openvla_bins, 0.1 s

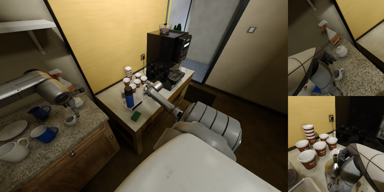R 20 -63 993, -54 46 70, 31 -66 68, 59, tips 12 11 134, 25 85 135, 6 88 135, -11 83 131. L -414 77 573, 0 72 69, 75 46 -47, 104, tips 9 10 133, 25 -112 135, 6 -113 135, -11 -113 131. Camera 793, 0 -72 -69

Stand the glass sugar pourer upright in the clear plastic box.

120 126 123 128 118 119 108 128 128 128 128 128 128 128 128 128 128 128 128 128 128 128 128 128 128 255 128 128 128 128 128 128 128 128 128 128 128 128
